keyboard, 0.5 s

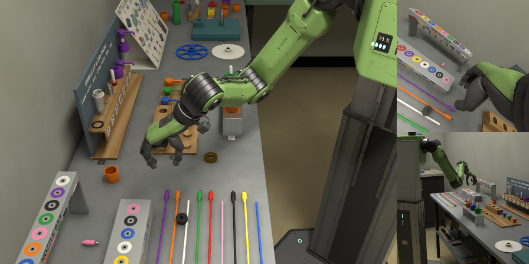R -103 670 729, 0 100 1, -100 0 0, 40, tips 15 19 124, 24 74 126, 6 74 126, -10 40 66. Base. Camera 857, -2 62 78, 100 3 0

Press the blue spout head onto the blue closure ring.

> w1 e1 B -37 5 -14.8
